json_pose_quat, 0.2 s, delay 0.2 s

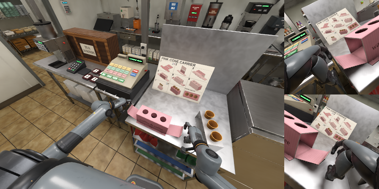R 451 -162 920, 33 18 -93, 94 -5 33, 23, tips 17 19 108, 26 74 109, 6 43 75, -13 40 67. L 530 256 919, 24 -30 -92, -89 31 -33, 23, tips 17 -19 107, 26 -74 109, 6 -44 75, -13 -41 66. Base. Camera 129 23 1530, 67 20 -72, 28 -96 0
{"right": {"position": [0.451, -0.162, 0.920], "rotation": [0.055, 0.700, 0.687, 0.185], "gripper": 0.023, "thumb": [0.017, 0.019, 0.108], "index": [0.026, 0.074, 0.109], "middle": [0.006, 0.043, 0.075], "ring": [-0.013, 0.040, 0.067]}, "left": {"position": [0.530, 0.256, 0.919], "rotation": [0.017, -0.552, 0.810, -0.195], "gripper": 0.023, "thumb": [0.017, -0.019, 0.107], "index": [0.026, -0.074, 0.109], "middle": [0.006, -0.044, 0.075], "ring": [-0.013, -0.041, 0.066]}, "base": [0.000, 0.000, 0.000]}

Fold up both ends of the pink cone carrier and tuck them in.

{"right": {"position": [0.455, -0.132, 0.926], "rotation": [0.086, 0.716, 0.643, 0.257], "index": [0.026, 0.073, 0.109], "middle": [0.006, 0.044, 0.074]}, "left": {"position": [0.522, 0.226, 0.925], "rotation": [0.035, -0.578, 0.770, -0.269], "index": [0.026, -0.073, 0.109], "middle": [0.006, -0.044, 0.074]}}
